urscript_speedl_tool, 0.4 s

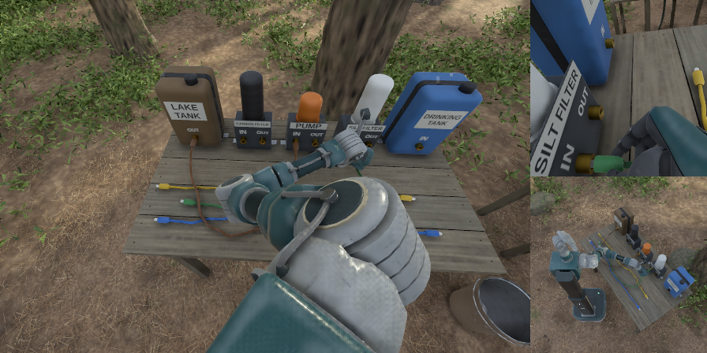R 314 590 510, -7 72 69, 93 30 -22, 3, tips 12 35 124, 15 61 126, 6 45 62, -10 43 55, -22 42 50. Base. Head -53 56. Camera 1462, 0 83 56, 100 0 0

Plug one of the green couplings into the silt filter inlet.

speedl(in_tool([0.021, -0.012, 0.020, -0.01, 0.01, 0.01]), a=5)
rq_move(255)
set_thumb([-0.004, 0.001, 0.000])
set_index([0.000, 0.000, 0.000])
set_middle([0.000, 0.000, 0.000])
set_ring([0.000, 0.000, 0.000])
set_little([0.000, 0.000, 0.000])
set_base([0.000, 0.000, -0.002])
set_head([0.00, 0.00])
